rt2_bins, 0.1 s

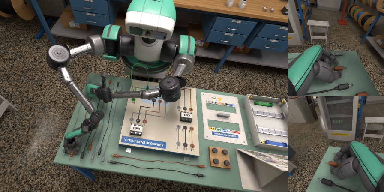R 636 -294 15, 70 0 -71, -1 -100 0, 9, tips 15 29 124, 15 64 125, 6 43 74, -10 40 66, -21 39 59. L 221 -292 16, -72 -6 -70, -9 100 1, 10, tips 15 -29 125, 15 -65 126, 6 -43 74, -10 -40 66, -22 -39 60. Base. Camera 817 21 875, -55 0 -83, -12 99 7

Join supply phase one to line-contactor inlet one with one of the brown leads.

0 128 128 128 128 128 128 230 128 128 128 128 128 128 128 128 128 128 128 128 128 128 128 128 128 128 128 128 128 228 128 128 128 128 128 128 128 128 128 128 128 128 128 128 128 128 128 128
